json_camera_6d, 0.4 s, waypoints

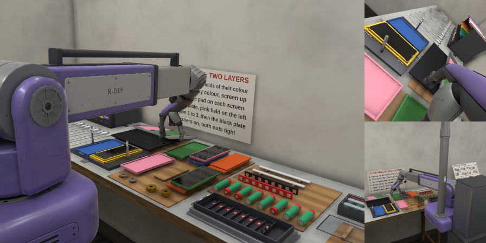R -38 49 1174, 9 97 23, -73 -9 67, 76, tips 15 2 122, 23 93 122, 6 93 123, -9 32 78, -19 32 70. Base. Camera 1237, 2 -96 -27
{"arm": {"position": [-0.038, 0.049, 1.174], "rotation": [-0.674, 0.227, -0.703, -0.733, -0.090, 0.674], "gripper": 0.076, "thumb": [0.015, 0.002, 0.122], "index": [0.023, 0.093, 0.122], "middle": [0.006, 0.093, 0.123], "ring": [-0.009, 0.032, 0.078], "little": [-0.019, 0.032, 0.070]}, "base": [0.000, 0.000, 0.000]}

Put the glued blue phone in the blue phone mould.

{"arm": {"position": [0.039, 0.079, 1.198], "rotation": [-0.656, 0.281, -0.700, -0.736, -0.032, 0.677], "gripper": 0.076, "thumb": [0.015, 0.002, 0.122], "index": [0.023, 0.093, 0.122], "middle": [0.006, 0.093, 0.123], "ring": [-0.009, 0.031, 0.077], "little": [-0.018, 0.032, 0.070]}, "base": [0.000, 0.000, 0.000]}
